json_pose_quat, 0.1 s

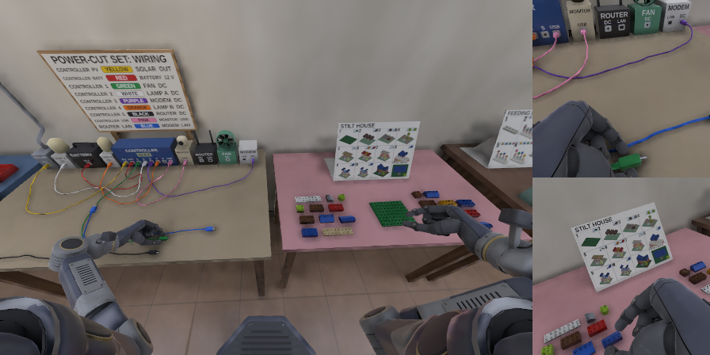R 359 -381 260, 45 56 -69, 78 -62 0, 9, tips 15 29 124, 15 64 126, 6 43 74, -10 40 66, -21 39 59. L 422 409 24, 4 -58 -82, -100 -7 0, 9, tips 15 -30 124, 16 -64 126, 6 -43 74, -10 -40 66, -21 -39 60. Base. Head 0 46. Camera 112 0 671, 70 0 -72, 0 -100 0
{"right": {"position": [0.359, -0.381, 0.260], "rotation": [0.170, -0.829, -0.399, -0.353], "gripper": 0.009, "thumb": [0.015, 0.029, 0.124], "index": [0.015, 0.064, 0.126], "middle": [0.006, 0.043, 0.074], "ring": [-0.010, 0.040, 0.066], "little": [-0.021, 0.039, 0.059]}, "left": {"position": [0.422, 0.409, 0.024], "rotation": [0.207, 0.698, -0.649, 0.221], "gripper": 0.009, "thumb": [0.015, -0.030, 0.124], "index": [0.016, -0.064, 0.126], "middle": [0.006, -0.043, 0.074], "ring": [-0.010, -0.040, 0.066], "little": [-0.021, -0.039, 0.060]}, "base": [0.000, 0.000, 0.000], "head": [-0.001, 0.799]}

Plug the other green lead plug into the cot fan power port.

{"right": {"gripper": 0.010, "thumb": [0.016, 0.029, 0.124]}, "left": {"position": [0.421, 0.410, 0.021], "rotation": [0.207, 0.698, -0.650, 0.220], "index": [0.015, -0.063, 0.126], "middle": [0.006, -0.044, 0.073]}}
